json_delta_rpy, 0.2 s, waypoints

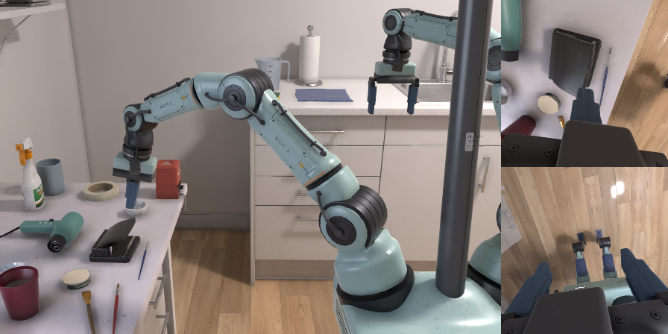R 364 6 341, 0 0 -100, 0 -100 0, 94. L 186 677 146, -1 19 -98, 0 -98 -19, 0. Camera -919 354 670, 93 2 -36, 2 -100 0

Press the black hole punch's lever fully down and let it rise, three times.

{"right": {"position": {"x": -0.1, "y": -0.2, "z": 0.0}}, "left": {"position": {"x": 5.2, "y": 6.8, "z": -10.2}, "rotation": {"roll": 1.1, "pitch": -0.4, "yaw": 0.0}}}
